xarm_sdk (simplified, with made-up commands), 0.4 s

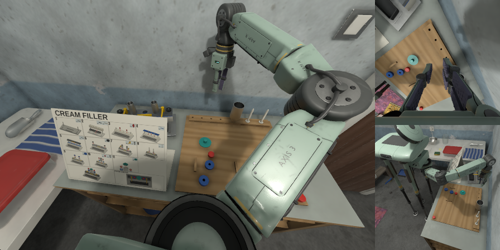R 782 -17 1026, -1 1 -100, 89 -46 -1, 24. Base. Head 11 47. Camera 234 15 1341, 67 13 -73, 19 -98 0
arm.set_servo_cartesian([781.5, -16.6, 1025.7, -179.5, -0.2, 62.4])
arm.set_gripper_position(170)
base.move(0.0, 0.0, 0.0)
head.move(10.9, 47.1)

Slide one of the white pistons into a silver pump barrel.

arm.set_servo_cartesian([797.1, -117.3, 1007.1, -179.7, -0.1, 52.8])
base.move(-0.1, 0.0, 0.0)
